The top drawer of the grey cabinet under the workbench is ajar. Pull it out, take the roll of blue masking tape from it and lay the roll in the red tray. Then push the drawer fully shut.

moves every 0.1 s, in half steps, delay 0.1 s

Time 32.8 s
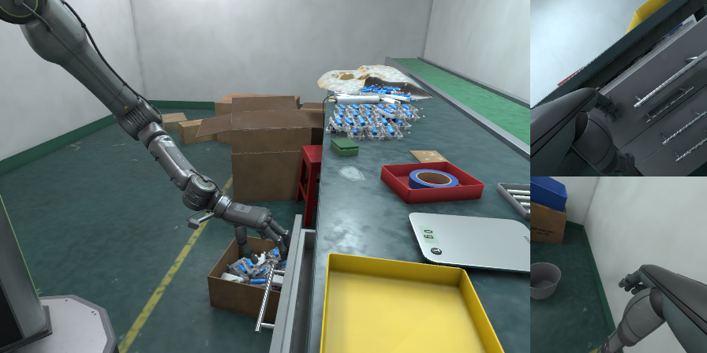C524 R361566225500600500558500418114t518487647i525624648m505625649r485625645l467623622e292562288 L502640431541590489413543525070t518489648i528401649m507401649r488452578l475454571e402566501

L598500482
L578498487m500495500
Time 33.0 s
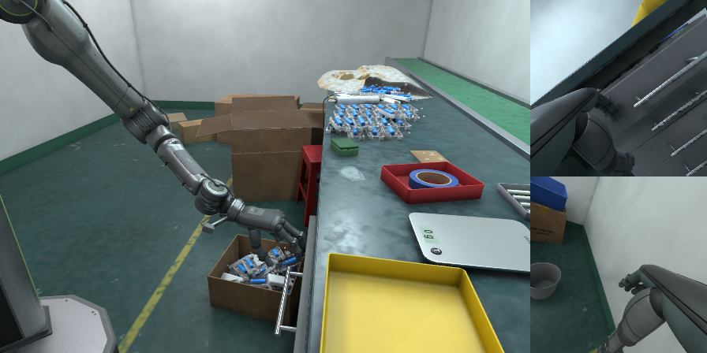C524 R361566225500600500558500418114t518487647i525624648m505625649r485625645l467623622e292562288 L513641429544589488414546523071t518489648i528401649m508400650r488452578l475454571e411567494

L560496489500500496500
L548496491
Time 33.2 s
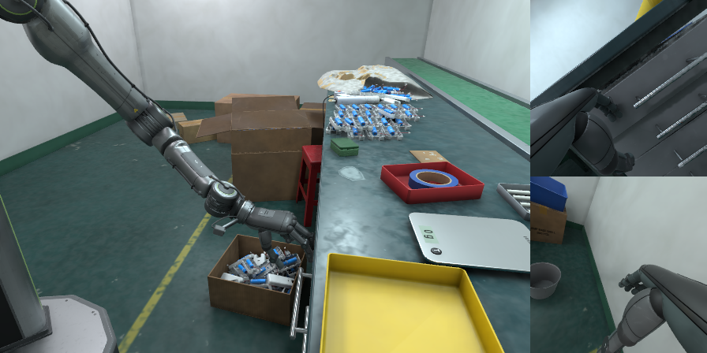C524 R361566225500600500558500418114t518487647i525624648m505625649r485625645l467623622e292562288 L518641428545589487414546523071t518489648i528401649m508399649r488452578l475454571e413567493

L532496495
Lm500503500
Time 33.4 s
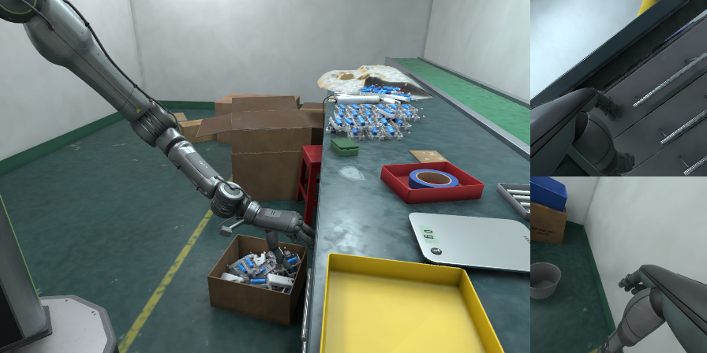C524 R361566225500600500558500418114t518487647i525624648m505625649r485625645l467623622e292562288 L522640427545588487415547523072t518489648i528401649m508397649r488452578l475454571e416567491

Lm500501500
L504500500
